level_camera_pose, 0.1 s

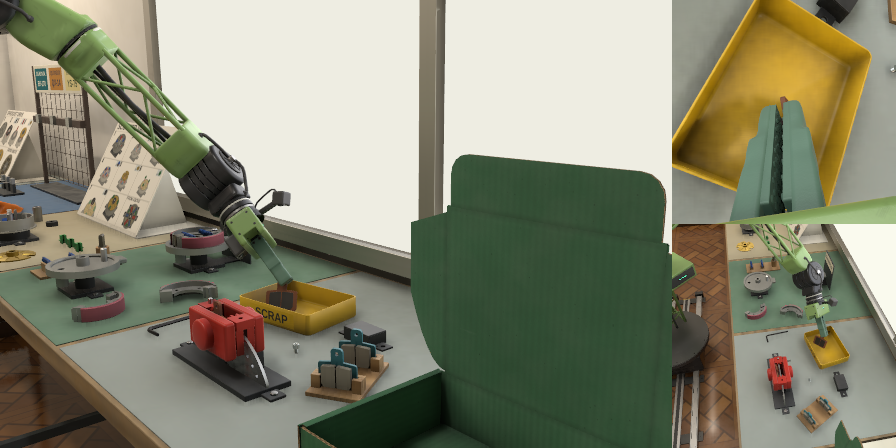R -85 347 1114, 57 70 -43, -10 -47 -88, 3. Base. Camera 395, 0 21 98, 100 2 0
R479587528557570457490453412003 B500500500

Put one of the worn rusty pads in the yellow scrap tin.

R479588528557570457490453412000
